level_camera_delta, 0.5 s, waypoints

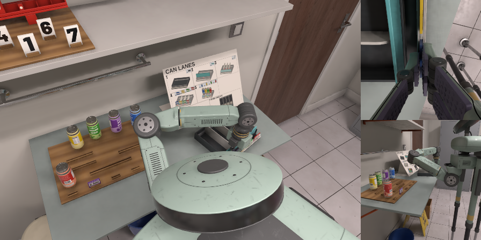R 270 902 668, 0 100 0, 68 0 -73, 2. Base. Camera 948, 3 72 69, 100 -4 0

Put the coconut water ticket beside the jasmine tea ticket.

R500501500500500500515 B500500500
